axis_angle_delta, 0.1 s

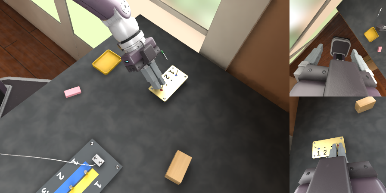R 655 -164 842, 58 -46 -67, -62 -78 1, 8. L 456 128 991, 0 0 -100, 0 -100 0, 94. Camera 588 -531 1405, 5 49 -87, 100 4 8

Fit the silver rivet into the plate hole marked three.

right position: -0.7 0.6 0.6; rotation: -0.66 0.21 0.72 2.4; gripper: 0.9
left position: 0.0 0.0 0.0; rotation: 0.14 -0.99 0.06 0.1
